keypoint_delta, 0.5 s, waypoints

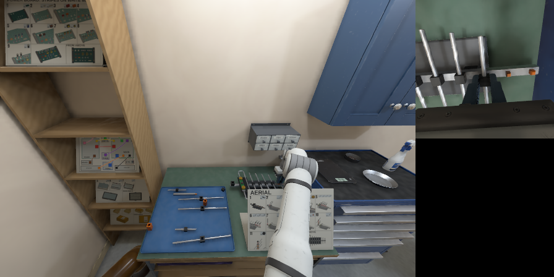R 498 741 672, 0 100 1, 100 0 2, 17. Base. Camera 1619, 0 51 86, 100 0 0

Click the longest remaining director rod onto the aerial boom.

R499512500517500501483500500 B500500500
